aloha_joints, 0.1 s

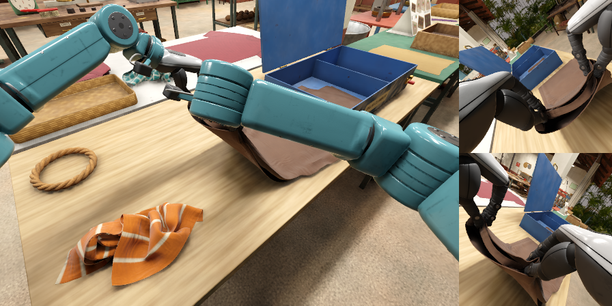R joints 91 8 -73 96 26 -110 104, 601 -14 192, 33 10 -94, 81 -54 23, 0, tips 14 37 125, 21 49 125, 6 51 126. L joints 99 22 -70 56 99 -60 -22, 690 77 206, 6 -20 -98, -60 78 -20, 0, tips 16 -36 124, 21 -49 125, 3 -47 122. Torso joints 220. Base. Head 0 42. Camera 189 0 480, 74 0 -67, 0 -100 0
[1.732, 0.381, -1.230, 0.980, 1.720, -1.048, -0.391, 0.00, 0.016, -0.036, 0.124, 0.021, -0.049, 0.125, 0.003, -0.047, 0.122, 1.596, 0.136, -1.269, 1.670, 0.447, -1.923, 1.812, 0.00, 0.014, 0.037, 0.125, 0.021, 0.049, 0.125, 0.006, 0.051, 0.126, 0.220, 0.000, 0.000, 0.000, 0.000, 0.735]

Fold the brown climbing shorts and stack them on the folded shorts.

[1.761, 0.408, -1.242, 1.047, 1.688, -1.032, -0.288, 0.00, 0.021, -0.078, 0.101, 0.017, -0.020, 0.108, 0.005, -0.039, 0.118, 1.680, 0.174, -1.282, 1.693, 0.567, -1.920, 1.806, 0.00, 0.021, 0.082, 0.100, 0.018, 0.021, 0.108, 0.005, 0.036, 0.117, 0.221, 0.000, 0.000, 0.000, 0.000, 0.738]
